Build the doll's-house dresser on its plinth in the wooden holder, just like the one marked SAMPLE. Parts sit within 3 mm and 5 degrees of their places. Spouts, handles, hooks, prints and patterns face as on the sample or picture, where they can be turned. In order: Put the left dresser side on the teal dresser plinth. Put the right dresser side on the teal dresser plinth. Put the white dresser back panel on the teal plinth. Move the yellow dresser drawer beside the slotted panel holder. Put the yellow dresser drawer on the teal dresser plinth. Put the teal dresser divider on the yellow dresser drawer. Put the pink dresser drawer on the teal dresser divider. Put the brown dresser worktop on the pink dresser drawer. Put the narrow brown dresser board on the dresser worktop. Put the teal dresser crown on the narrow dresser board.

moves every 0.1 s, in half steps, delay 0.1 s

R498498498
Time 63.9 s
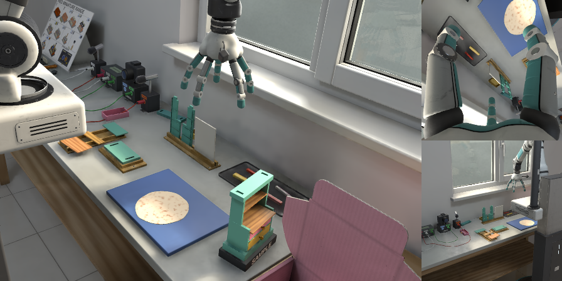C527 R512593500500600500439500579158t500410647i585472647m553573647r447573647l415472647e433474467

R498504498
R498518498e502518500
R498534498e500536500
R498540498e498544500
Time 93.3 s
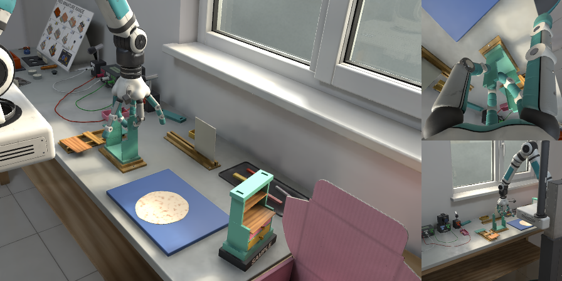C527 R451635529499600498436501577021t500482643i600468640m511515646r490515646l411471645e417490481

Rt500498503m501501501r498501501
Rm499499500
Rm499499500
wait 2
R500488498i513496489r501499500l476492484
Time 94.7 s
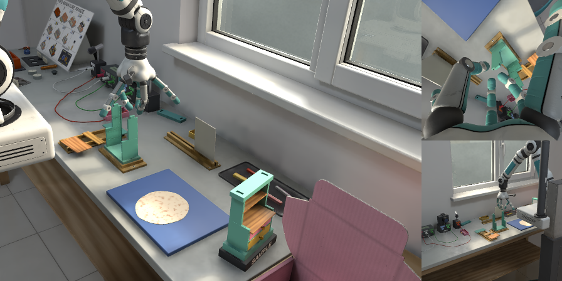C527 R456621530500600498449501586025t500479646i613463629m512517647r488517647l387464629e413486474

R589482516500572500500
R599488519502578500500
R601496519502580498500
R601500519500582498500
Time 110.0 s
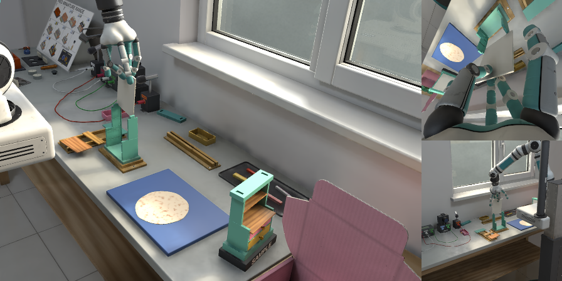C527 R446602543523597490581487557004t500488647i586472647m505506651r493508647l414472647e401483470

hold
hold
R500492496
R500486496
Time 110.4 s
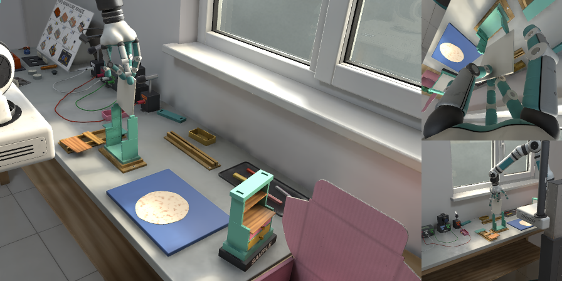C527 R446601543523597490581487557004t500488647i586472647m505506651r493508647l414472647e401483470

R498482496
R498484498
R500490498
hold
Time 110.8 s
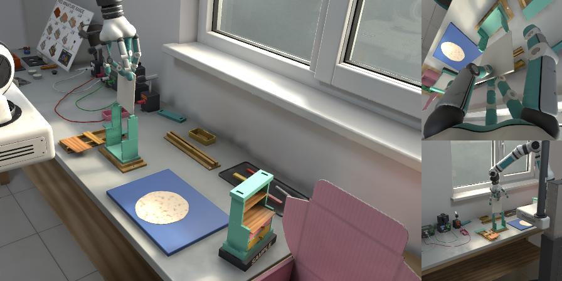C527 R446598543523597490581487557004t500488647i586472647m505506651r493508647l414472647e401483469

hold
hold
hold
hold
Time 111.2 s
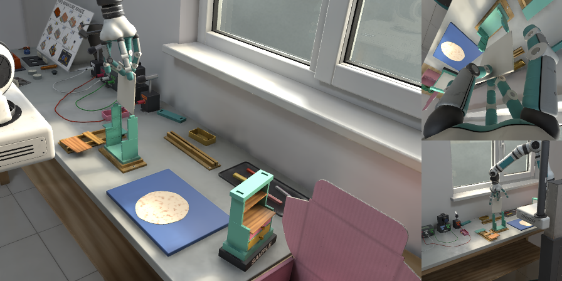C527 R446598542523597490581487557004t500488647i586472647m505506651r493508647l414472647e401483469

R498498498498498498500
R498500498496498496500
R498500500494500494500
R498500500492500493500
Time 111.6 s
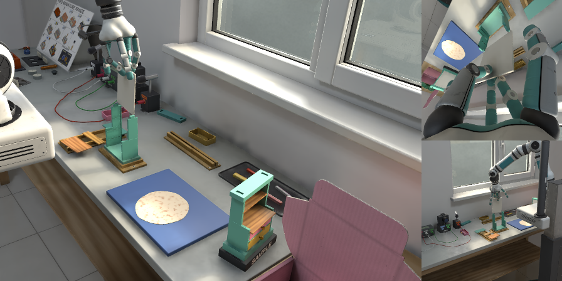C527 R446599543526596488580486558004t500488647i586472647m505506651r493508647l414472647e400483470

R498500500492500493500
R500500498494500496500
R500500496
hold
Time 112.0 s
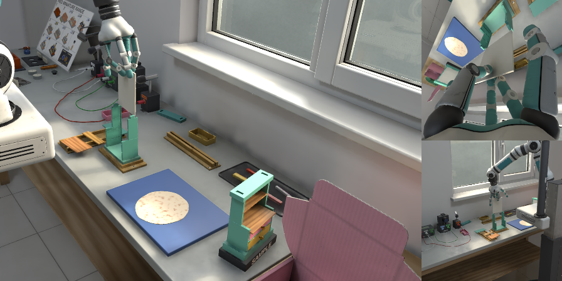C527 R446599543528594484580486559004t500488647i586472647m505506651r493508647l414472647e401484472

R500500496
R500502498
R498506498
R498508498
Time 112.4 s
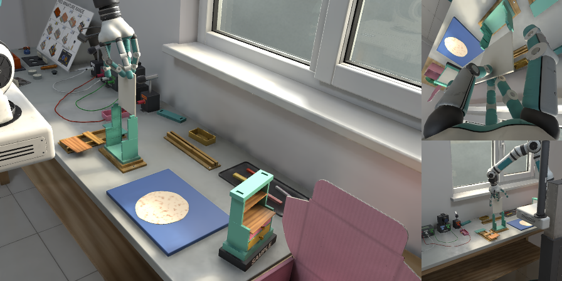C527 R446600543528594484580486559004t500488647i586472647m505506651r493508647l414472647e401484472

R500508498
R500506496
hold
hold
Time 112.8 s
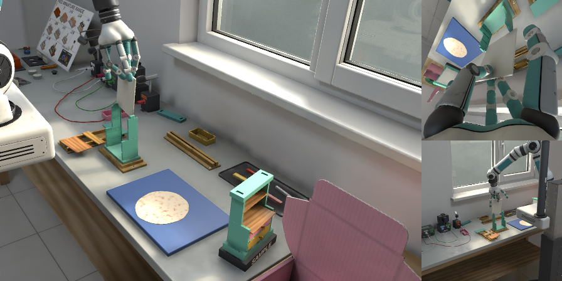C527 R446602543529594484580486559004t500488647i586472647m505506651r493508647l414472647e401484473

hold
R500492498
R500486498
R500482498
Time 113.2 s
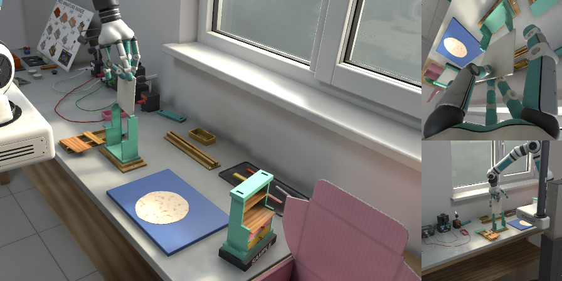C527 R446601543528594484580486559004t500488647i586472647m505506651r493508647l414472647e401484473

R500484498
R500490496
hold
hold
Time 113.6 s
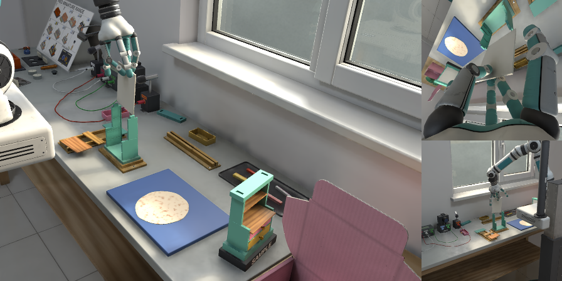C527 R446598543528594484580486559004t500488647i586472647m505506651r493508647l414472647e400483472

R498498498
hold
hold
hold
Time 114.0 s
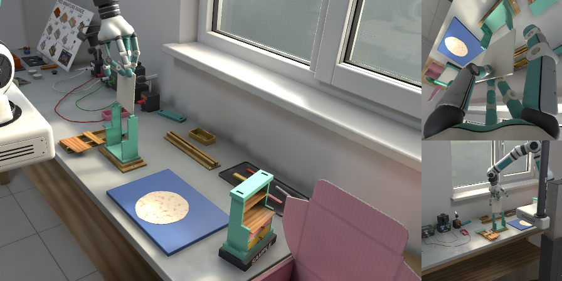C527 R446598543528594484580486559004t500488647i586472647m505506651r493508647l414472647e400483472

hold
R500498498498500498500
hold
R500500496496500496500
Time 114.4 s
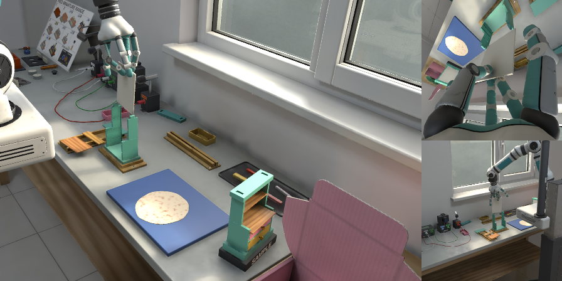C527 R446598543529594483580486559004t500488647i586472647m505506651r493508647l414472647e400484472

R502500496494500494500
R500500498494498494500
R500500496496498496500
R500500496498500498500
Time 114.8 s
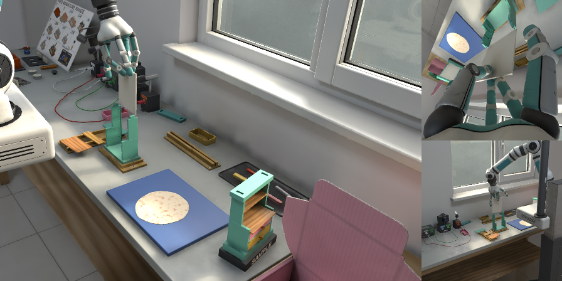C527 R446599543533592480579485560004t500488647i586472647m505506651r493508647l414472647e400484474

hold
hold
hold
hold
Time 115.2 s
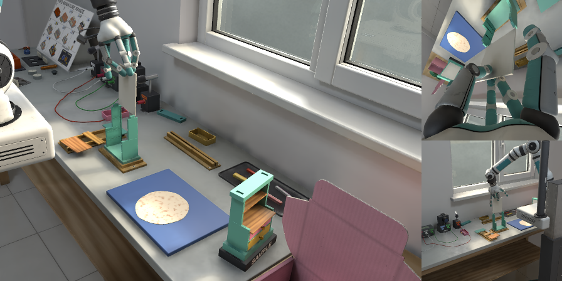C527 R447599543534592479579485560004t500488647i586472647m505506651r493508647l414472647e400484475

hold
R500498496
hold
R500500496
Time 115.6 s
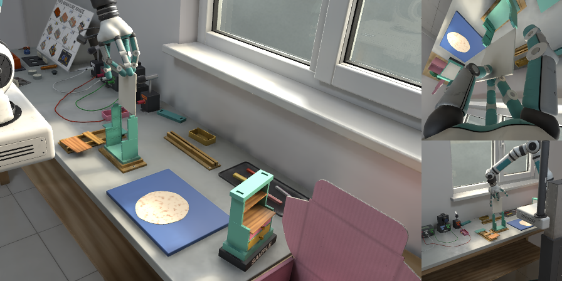C527 R447599542534592479579485560004t500488647i586472647m505506651r493508647l414472647e400484474

R500502496
R500502496
R500502496
R500502496
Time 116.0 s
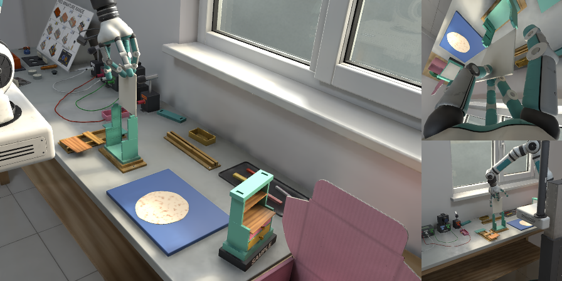C527 R447600542534592479579485560004t500488647i586472647m505506651r493508647l414472647e401484475

R500500496
R500500494
hold
R500500496
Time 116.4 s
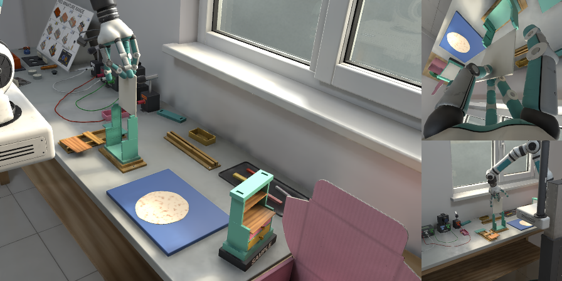C527 R447600542534592479579485560004t500488647i586472647m505506651r493508647l414472647e401484475

R500500498
R500502498
R500504498
R500504498
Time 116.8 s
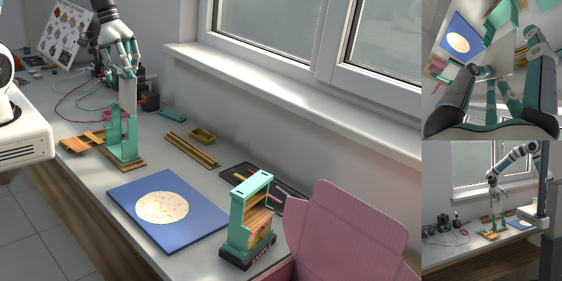C527 R447601542534592479579485560004t500488647i586472647m505506651r493508647l414472647e401485475

R500502496
hold
hold
hold
R498498500
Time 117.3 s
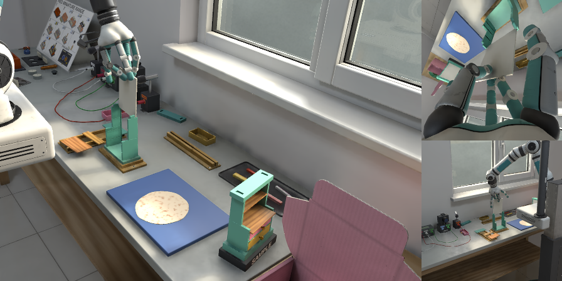C527 R447602542534592479579485560004t500488647i586472647m505506651r493508647l414472647e401485475

hold
R496500500498500498500
R496502502
R496508504498502498500
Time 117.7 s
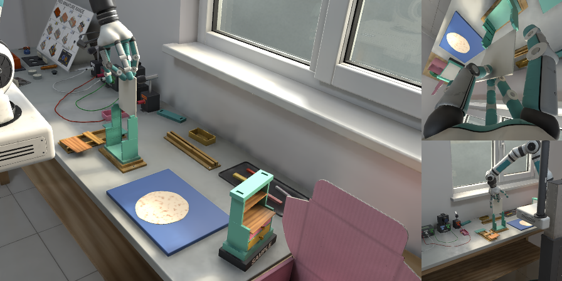C527 R446602542534591478579485560004t500488647i586472647m505506651r493508647l414472647e401485476

R496514500498502498500
R498526498
R500538498
R500550498
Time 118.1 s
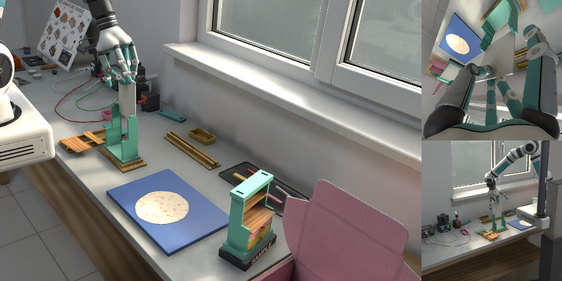C527 R446607543535591477579484559004t500488647i586472647m505506651r493508647l414472647e401486479

R498558496500500500500
R498562496
R500562496
R500558496
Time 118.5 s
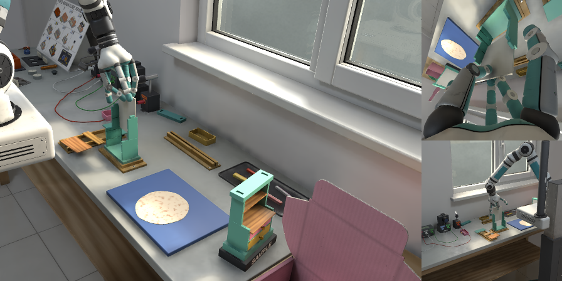C527 R446620543535591477579485559004t500488647i586472647m505506651r493508647l414472647e403490487

R498552498
R498540498
R500528496
R500516496
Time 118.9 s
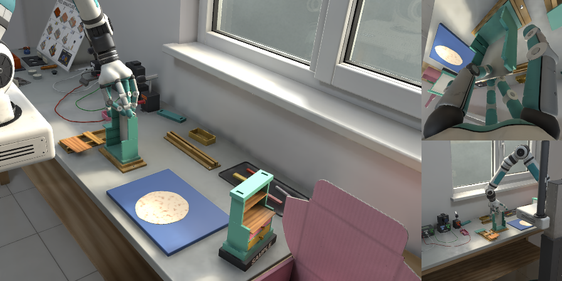C527 R446631543535591477579485559004t500488647i586472647m505506651r493508647l414472647e406495494

R500508496
hold
hold
hold
Rt500496500i507498497m501503501r499503500l498499498
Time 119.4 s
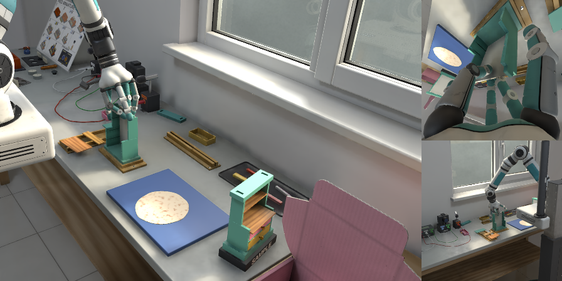C527 R446633543535591477579485559004t500488647i586472647m505506651r493508647l414472647e406496496

hold
R498498498t500490504i507498497r499503500
Rt500490504i505498497m501503501r499503500l500500499
Rt500490503i504498497r499503500l502501500
